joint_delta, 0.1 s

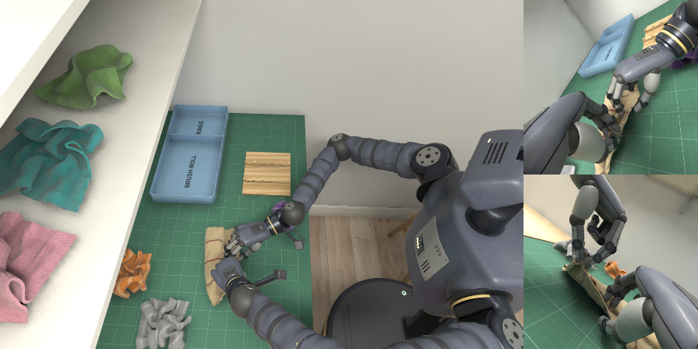R joints 53 42 -74 107 -2 -37 75, 613 -60 806, 50 32 -80, 75 30 59, 20, tips 15 30 124, 24 65 125, 6 64 125, -10 40 65, -21 39 59. L joints 114 21 -137 86 -15 16 131, 607 19 851, 3 -18 -98, -52 83 -17, 0, tips 15 -41 123, 23 -55 124, 6 -54 124, -10 -43 56, -22 -42 51. Torso joints 568. Base. Camera 513 447 1840, 3 -63 -78, -100 -4 0

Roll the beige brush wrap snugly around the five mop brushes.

R504495500489504506498501t500498500i500501500m500501500r499500500l500500501 Lt500495498i499503499m500502499r500500500l500500500 B500500500
